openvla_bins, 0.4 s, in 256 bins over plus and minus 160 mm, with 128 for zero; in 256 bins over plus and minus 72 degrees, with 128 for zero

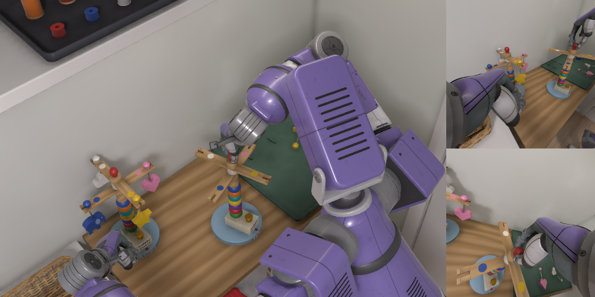R 23 17 1406, 6 69 72, -28 -69 67, 16, tips 15 31 124, 24 61 125, 6 62 125, -11 43 56. L -203 255 1262, 52 45 73, 35 66 -66, 0, tips 21 -44 81, 18 -47 124, 6 -44 74, -10 -40 66. Base. Camera 1344, -6 -69 -72

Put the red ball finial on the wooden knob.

128 128 128 128 128 128 66 128 121 129 129 134 129 128 133 129 128 128 128 128 128 128 128 128 128 0 128 128 128 128 128 128 128 128 128 128 128 128 128 128 128
